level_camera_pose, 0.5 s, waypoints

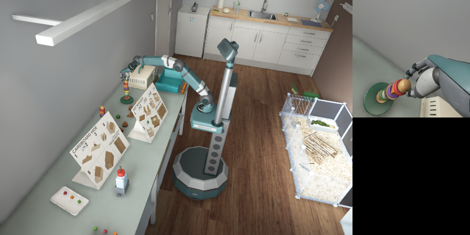R -361 1088 1928, 0 100 -1, -95 0 32, 6, tips 2 29 124, 27 56 125, 6 44 70. Base. Camera 2074, 5 60 80, 100 -8 0
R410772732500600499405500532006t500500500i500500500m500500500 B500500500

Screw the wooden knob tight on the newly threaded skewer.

R410772732500600499405500532000t518510497i491493496m500500499
